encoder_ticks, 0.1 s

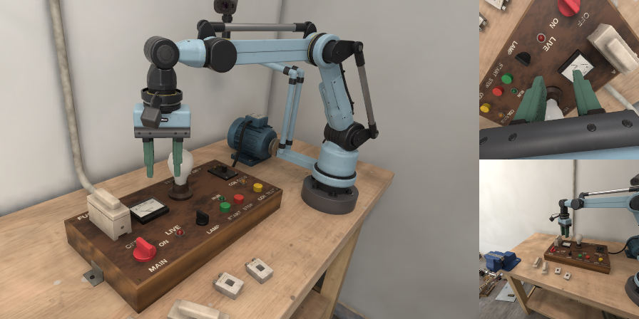R joints 22 35 94 0 90 106, 455 -182 1065, -1 0 -100, 79 -62 0, 39. Camera 784 238 1340, -73 -54 -42, -62 78 9
2295,2441,3115,2044,3076,3259,39

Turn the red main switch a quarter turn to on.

2243,2552,3086,2049,3070,3152,27
